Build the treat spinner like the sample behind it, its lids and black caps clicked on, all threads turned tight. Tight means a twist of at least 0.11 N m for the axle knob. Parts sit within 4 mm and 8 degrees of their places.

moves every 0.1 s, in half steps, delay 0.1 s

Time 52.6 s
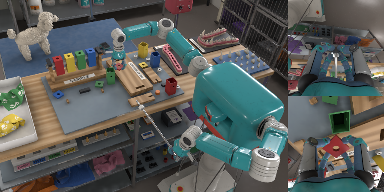C543 R478774605500600500560500580043t500473622i527500622m500529623r471500622e544720633 L556780450483595525480521404016t500514621i514500622m500485622r486500622e622711395

Ri457501468m498454466r545501466 Li463492470m499539463r541496452 B488501502
Ri457501468m498454466r545501466 Li463492470m499538464r541496452 B478501500
Ri457501468m498454466r545501466 Li463492470m499538464r541496452 B468501500
Ri457501468m498454466r545501467 Li463492470m499538464r541496452 B458500500
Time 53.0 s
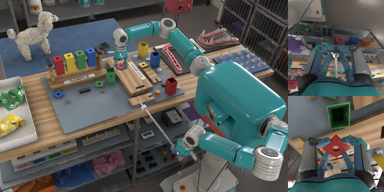C543 R484774609501600500560500580043t500473622i527500622m500529623r471500622e554720639 L562780454483595525479522405016t500514621i514500622m500485622r486500622e629711400

Ri457501468m498454466r545501467 Li463492470m499538463r541496452 B451500499
Ri457501468m498454466r545501467 Li463492470m499538464r541496452 B444500497
Ri457501468m498454466r545501467 Li463492470m499538464r541496452 B438500496
Ri457501468m498454466r545501466 Li463492470m499538464r541496452 B435499496
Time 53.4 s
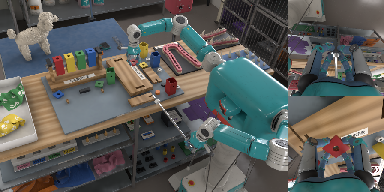C543 R502774620501600500561500579043t500473622i527500622m500529623r471500622e570720648 L578781464483595526478522405016t500514621i514500622m500485622r486500622e643711408

Ri457501468m498454466r545501466 Li463492470m499538464r541496452 B434499494
Ri457501467m498454466r545501466 Li463492470m499538464r541496452 B435499492
Ri457501467m498454466r545501466 Lt500475483i463492470m499539463r541496452 B437499491
Ri457501468m498454466r545501466 Li463492470m499538464r541496452 B442499491
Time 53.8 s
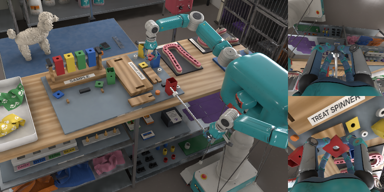C543 R528774636500600500562500579043t500473622i527500622m500529623r471500622e596720663 L602780479484595526477522405016t500514621i514500622m500485622r486500622e666711422

Ri457501468m498454466r545501466 Li463492470m499538464r541496452 B449499490
Ri457501468m498454466r545501466 Li463492470m499538463r541496452 B457499491
Ri457501468m498454466r545501466 Li463492469m499538463r541496452 B466499492
Ri457501468m498454466r545501466 Li463492470m499538463r541496452 B476499493
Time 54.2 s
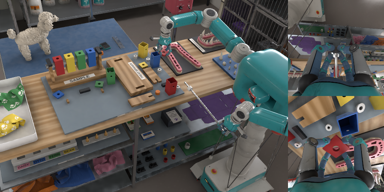C543 R551774650500600500563500578043t500473622i527500622m500529623r471500622e621720676 L623780492484595526475521405016t500514621i514500622m500485622r486500622e687711435

Ri457501468m498454466r545501466 Li463492470m499538464r541496452 B487498495
Ri457501468m498454466r545501466 Li463492470m499538464r541496452
Ri457501468m498454466r545501466 Li463492469m499538463r541496452
Ri457501468m498454466r545501466 Li463492470m499538463r541496452
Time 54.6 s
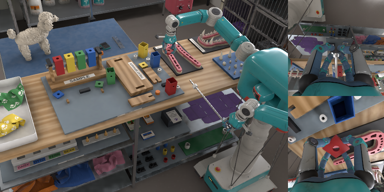C543 R556774653500600500564500577043t500473622i527500622m500529623r471500622e625720678 L627780495484595526475522406016t500514621i514500622m500485622r486500622e689711436

Ri457501468m498454466r545501466 Li463492470m499538464r541496452
Ri457501468m498454466r545501466 Li463492470m499538464r541496452
Ri457501468m498454466r545501466 Li463492469m499538463r541496452
Ri457501468m498454466r545501466 Li463492469m499538463r541496452
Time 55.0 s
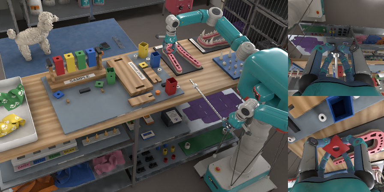C543 R557774654500600500564500577043t500473622i527500622m500529623r471500622e625720678 L627780495484595526474522406016t500514621i514500622m500485622r486500622e688711436

Ri457501468m498454466r545501466 Li463492470m499538464r541496452
Ri457501468m498454466r545501466 Li463492470m499538464r541496452
Ri457501468m498454466r545501466 Li463492470m499538464r541496452
R502496493500496500500i457501468m498454466r545501466 Li463492469m499538463r541496452 B500500500
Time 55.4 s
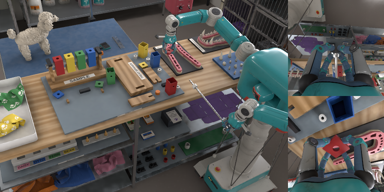C543 R556774654500600500564500577043t500473622i527500622m500529623r471500622e625720678 L627780495484595526474522406016t500514621i514500622m500485622r486500622e688711436

R502494479501488501500i457501468m498454466r545501466 Li463492470m499538464r541496452
R505490455501476504500i457501468m498454466r545501466 Li463492470m499538464r541496452
R505484425501460507500i457501468m498454466r545501466 Li463492470m499538464r541496452
R505480398505446509500i457501468m498454466r545501466 L500496500i463492469m499538463r541496452
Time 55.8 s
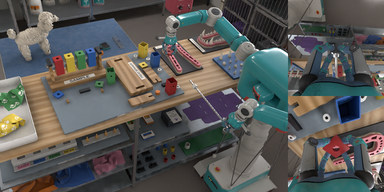C543 R557773647498600501553500585043t500473622i527500622m500529623r471500622e623720677 L626780495484595526474522406016t500514621i514500622m500485622r486500622e688711436

R506478379507436510500i457501468m498454466r545501466 Li463492470m499538464r541496452
R508476369507430510500i457501468m498454466r545501466 Li463492470m499538464r541496452
R509474367509430510500i457501468m498454466r545501465 Li463492470m499538464r541496452
R509476370511430509500i457501468m498454466r545501465e445492436 Li463492470m499538464r541496452
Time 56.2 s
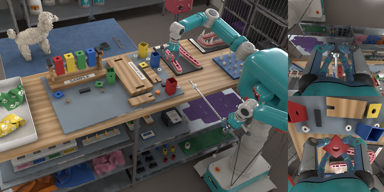C543 R558769620490599503507498600043t500473622i527500622m500529623r471500622e614720668 L626780495484595526474522406016t500514621i514500622m500485622r486500622e688711436

R506480373512432508500i457501468m497454466r545501465e445492428 Li463492469m499538463r541496452
R507486388511442506500i457501468m497454466r545501466e452494430 Li463492469m499538463r541496452
R507494415510456505500i457501468m497454466r545501466e465496440 Li463492470m499538464r541496452
R504502445507470505500i457501468m497454466r545501466 Li463492470m499538464r541496452
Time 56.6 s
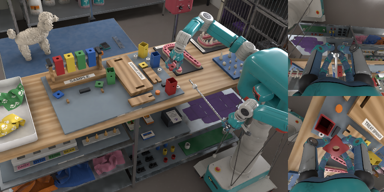C543 R559765594482598505461488591043t500473622i527500622m500529623r471500622e603718653 L626781495484595526474522406016t500514621i514500622m500485622r486500622e688711436

R503506473503484503500i457501468m497454466r545501465 Li463492470m499538464r541496452
R502506493i457501468m497454466r545501465 Li463492469m499538463r541496452
Ri457501468m497454466r545501465 Li463492469m499538463r541496452
Ri457501468m497454466r545501465 Li463492470m499538464r541496452
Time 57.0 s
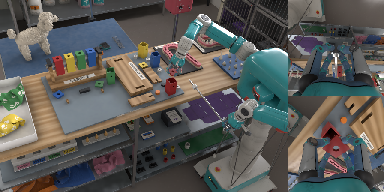C543 R559767588480598506452485586043t500473622i527500622m500529623r471500622e602719651 L626780495484595526474522406016t500514621i514500622m500485622r486500622e688711436

Ri457501468m497454466r545501465 Li463492470m499538464r541496452
Ri457501468m497454466r545501465 Li463492470m499538464r541496452
R503500500i457501468m497454466r545501465 Li463492470m499538464r541496452
R503504500i457501468m497454465r545501465 Li463492469m499538463r541496452
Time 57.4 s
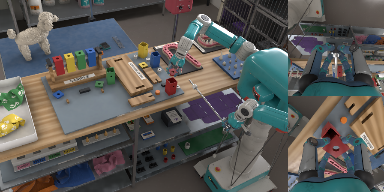C543 R559767589480598506452485586043t500473622i527500622m500529623r471500622e602719651 L626780495484595526474522406016t500514621i514500622m500485622r486500622e688711436

R503510500i457501468m497454465r545501465 Li463492469m499538463r541496452
R503514497i457501468m497454466r545501465 Li463492470m499538464r541496452
R503518497i457501468m497454466r545501465 Li463492469m499538464r541496452
R503520497i457501468m497454465r545501465 Li463492470m499538464r541496452
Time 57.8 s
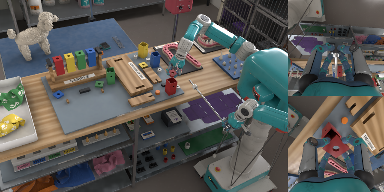C543 R559770588480598506452485586043t500473622i527500622m500529623r471500622e601720651 L626780495484595526474522406016t500514621i514500622m500485622r486500622e688711436

R504520499i457502468m497454465r545501465 Li463492470m499538464r541496452
R504520499i457502468m497454465r546501465 Li463492470m499538464r541496453
R503516500499502501500i457502469m497454466r546501465 Li463492469m499538463r541496452
R501512499i457502469m497454466r546501465 Li463492469m499538463r541496452
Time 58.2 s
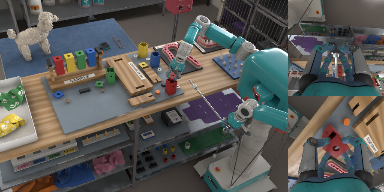C543 R560775587480598506452485587043t500473622i527500622m500529623r471500622e601722651 L626780495484595526474522406016t500514621i514500622m500485622r486500622e688711436

R503510500i457502469m497453466r546501465 Li463492469m499538464r541496452
R503510500i457502469m497453466r546501465 Li463492469m499538464r541496452
R503506500i457502469m497453466r546501465 Li463492469m499538464r541496452
R504502499i457502469m497453466r546501465 Li463492470m499538464r541496453
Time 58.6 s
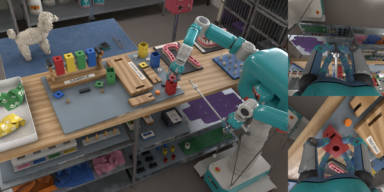C543 R560778587480598505453486587043t500473622i527500622m500529623r471500622e601723651 L626780495484595526474522406016t500514621i514500622m500485622r486500622e688711436

R507498499i457502469m497453466r546501465 Li463492470m499538464r541495453
R513498499i457502469m497453466r546501465 Li463492470m499538464r541495453
R510498499497500494500t500533480i457502469m497453466r546501465 Li463492470m499538464r541495453
R503500500495500483500i457502469m497453466r546501465 Li463492470m499538464r541495453
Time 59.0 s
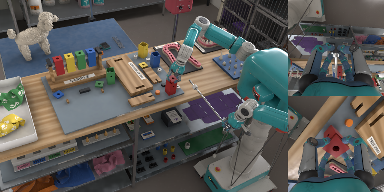C543 R562779587480598505453486587043t500473622i527500622m500529623r471500622e601723651 L626780495484595526474522406016t500514621i514500622m500485622r486500622e688711436

R496502501493500474500i457502469m497453466r546502465 Li463492470m499538464r541495453
R494504503491500473500i457502469m497454466r546502465 Li463492469m499538463r541495452
R497504503494500478500i457502469m497454466r546502465 Li463492469m499538464r541495452
R499502501i457502469m497453466r546502465 Li463492469m499538464r541495452
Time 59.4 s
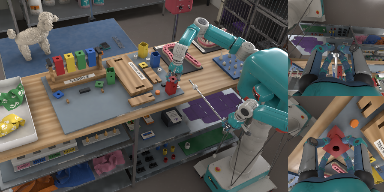C543 R561780587496600500452498587043t500473622i527500622m500529623r471500622e600725650 L626780495484595526474522406016t500514621i514500622m500485622r486500622e688711436

R497500503i457502469m497453466r546502465 Li463492469m499538464r541495452
R497502503i457502469m497453466r546502465 Li463492470m499538464r541495453
R498502504i457502469m497453466r546502465 Li463492470m499538464r541495453
R500502503i457502469m497454466r546502465 Li463492469m499538464r541495452
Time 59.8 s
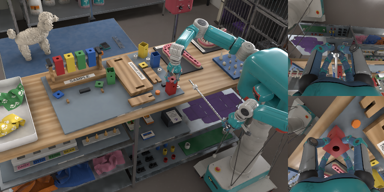C543 R560781587500600500451501587043t500473622i527500622m500529623r471500622e599726649 L626780495484595526474522406016t500514621i514500622m500485622r486500622e688711436

Ri457502469m497454466r546502465 Li463492470m499538464r541495453
Ri457502469m497454466r546502465 L501496501i463492470m499538464r541495453
Ri457502469m497454466r546502465 Li463492470m499538464r541495453
R501504501i457502469m497454466r546502465 Li463492469m499538464r541495452
R501506501i457502469m497454466r546502465 Li463492469m499538464r541495452
R501510501i457502469m497453466r546502464 Li463492470m499538464r541495453
R500514503i457502469m497453466r546502464 Li463492470m499538464r541495453
R500518503i458502469m497453466r545502465 Li463492470m499538464r541495453
R500524503i457502469m497453466r545502467 Li463492469m499538464r541495452
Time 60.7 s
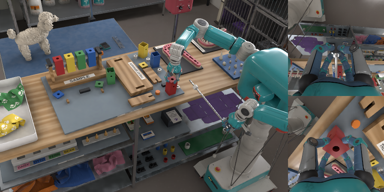C543 R560781587500600499451501587043t500473622i527500622m500529622r471500622e599726649 L627780495484595526474522406016t500514621i514500622m500485622r486500622e688711436

R500528503t500534478i456500467m500454466r544500468 Li463492470m499538464r541495453
R500532503 Li463492470m499538464r541495453
R500536503 Li463492470m499538464r541495453
R500540503 Li463492469m499538464r541495452
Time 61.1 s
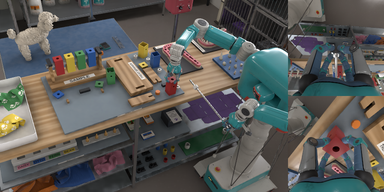C543 R560781587499600499451501587043t500473622i527500622m500529622r471500622e599726649 L627780495484595526474521406016t500514621i514500622m500485622r486500622e688711436

R500544503 Li463492469m499538464r541495452
R500548503 Li463492470m499538464r541495453
R496502501500500500500 Li463492470m499538464r541495453
R499500501501500499500 Li463492470m499538464r541495453
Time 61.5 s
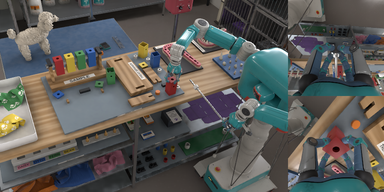C543 R560781587499600499452501587043t500473622i527500622m500529622r471500621e599726649 L627780495484595526474521406016t500514621i514500622m500485622r486500622e688711436

Li463492469m499539463r541495452
L503494500i463492469m499538464r541495452
Li463492469m499538464r541495452
Li463492469m499538464r541495452
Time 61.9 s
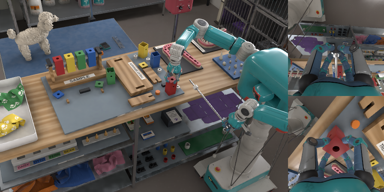C543 R560781587499600499452500588043t500473622i527500622m500529622r471500621e599726649 L626780495484595526474522406016t500514621i514500622m500485622r486500622e688711436

R501504501 Li463492469m499538464r541495452
R503502503501500499500 Li463492470m499538464r541495453
R503496503 Li463492469m499538464r541495452
R504482502 Li463492470m499538464r541495453
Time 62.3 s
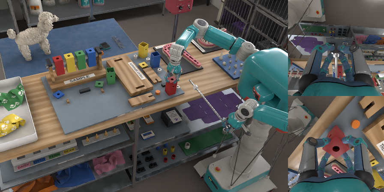C543 R560781587500600500452500587043t500473622i527500622m500529622r471500621e599726649 L626781495484595526474522406016t500514621i514500622m500485622r486500622e688711436

R504466502 L503496503i463492469m499538464r541495452
R513448496500498506500 Li463492469m499538464r541495452
R526434490502496511500 L503496500503502503500i463492469m499538464r541495452
R546422480503496519500 Li463492470m499538464r541495453
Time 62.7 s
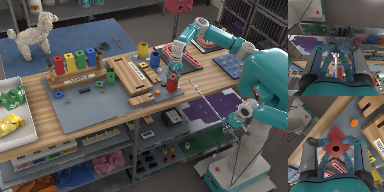C543 R562771586496600501450498587043t500473622i527500622m500529622r471500621e600722650 L626781495484595526474522406016t500514621i514500622m500485622r486500622e688711436

R566416472506494524500 L503496500501500501500i463492469m499538464r541495452
R571424471507494526500 Li463492469m499538464r541495452
R562438470506494524500 Li463492469m499538464r541495452
R547458474505496517500 Li463492470m499538464r541495453
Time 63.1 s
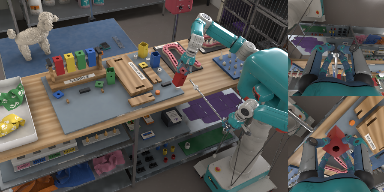C543 R576756580477597504448484584043t500473622i527500622m500529622r471500621e602714648 L626781495484595526474521406016t500514621i514500622m500485622r486500622e688711436

R529478482502498509500 Li463492470m499538464r541495453
R516490491 Li463492469m499538464r541495452
Li463492469m499538464r541495452
R503498500500500500500 Li463492469m499538464r541495452
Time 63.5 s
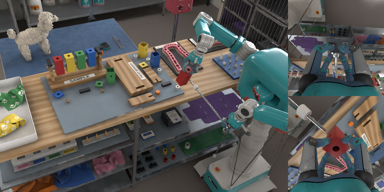C543 R579753577474596505448481583043t500473622i527500622m500529622r471500621e602713646 L626781495484595526474521406016t500514621i514500622m500485622r486500622e688711436

Li463492470m499538464r541495453
Li463492469m499538464r541495452
R501496501 Li463492469m499538464r541495452
Li463492469m499538464r541495452
R503498497499500501500 Li463492469m499538464r541495452
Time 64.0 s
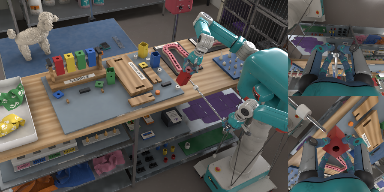C543 R579753577474596505448481583043t500473622i527500622m500529622r471500621e602713646 L626781495484595526474521406016t500514621i514500622m500485622r486500622e688711436

R504498496e501494499 Li463492469m499538464r541495452
R507500493 Li463492469m499538464r541495452
R508498490 Li463492469m499538464r541495452
R508500490 Li463492469m499538464r541495452
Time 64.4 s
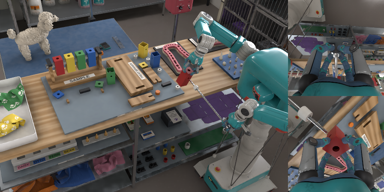C543 R580754576473596505448481583043t500473622i527500622m500529622r471500621e602712645 L626781495484595526474521406016t500514621i514500622m500485622r486500622e688711436

R508498490 Li463492469m499538464r541495452
R509498492 Li463492469m499538464r541495452
R509498492 Li463492469m499538464r541495452
R509498492 Li463492469m499538464r541495452
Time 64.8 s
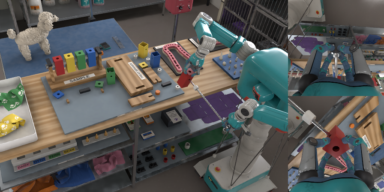C543 R581754574473596505448481584043t500473622i527500622m500529622r471500621e601712644 L626781495484595526474521406016t500514621i514500622m500485622r486500622e688711436

R508498490 Li463492469m499538464r541495452
R508498490 Li463492469m499538464r541495452
R508500490 Li463492469m499538464r541495452
R509500492 Li463492469m499538464r541495452
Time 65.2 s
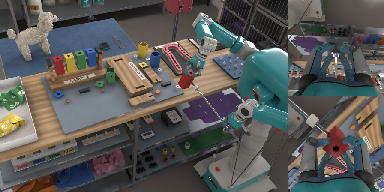C543 R583755571473596505448481584043t500473622i527500622m500529622r471500621e600712641 L626781495484595526474521406016t500514621i514500622m500485622r486500622e688711436

R509498492 Li463492469m499538464r541495452
R509498492 Li463492469m499538464r541495452
R508498490 Li463492469m499538464r541495452
R508498490 Li463492469m499538464r541495452
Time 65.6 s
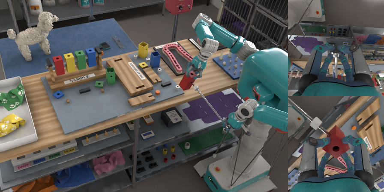C543 R584755569473596505448481583043t500473622i527500622m500529622r471500621e600712639 L626781495484595526474521406016t500514621i514500622m500485622r486500622e688711436

R506498492 Li463492469m499538464r541495452
R509500492 Li463492469m499538464r541495452
R509500492 Li463492469m499538464r541495452
R509498492 Li463492469m499538464r541495452
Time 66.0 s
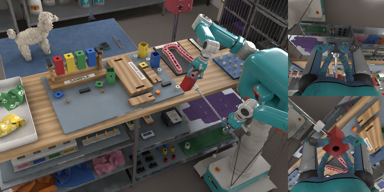C543 R585756567473596505448481584043t500473622i527500622m500529622r471500621e599712637 L626781495484595526474521406016t500514621i514500622m500485622r486500622e688711436

R508498490 Li463492469m499538464r541495452
R508498490 Li463492469m499538464r541495452
R508498490 Li463492469m499538464r541495452
R509500492 Li463492469m499538464r541495452
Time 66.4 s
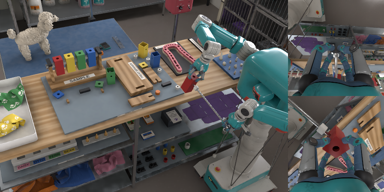C543 R586756565473596505448481584043t500473622i527500622m500529622r471500621e599712635 L626781495484595526474521406016t500514621i514500622m500485622r486500622e688711436

R509500492 Li463492469m499538464r541495452
R509498492 Li463492469m499538464r541495452
R508498490 Li463492469m499538464r541495452
R507498493 Li463492469m499538464r541495452
